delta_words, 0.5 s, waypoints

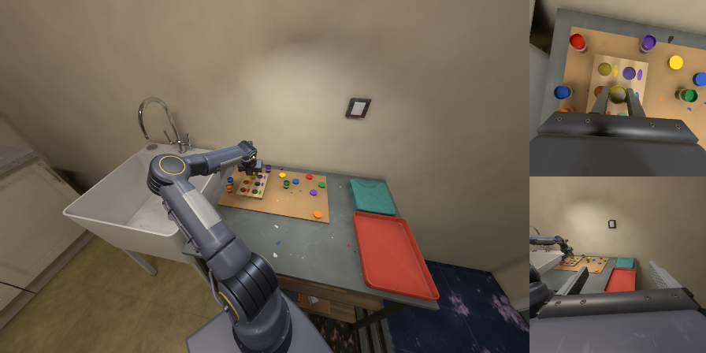R 463 281 -117, 1 10 99, 100 -5 -1, 110. L -61 607 680, 6 90 43, 99 0 -13, 31. Base. Head 56 43. Camera 1506, 0 68 73, 100 0 0

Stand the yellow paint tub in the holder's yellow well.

R right 0 L left 29 up 2 away 21 ccw 2 close 4 B500500500
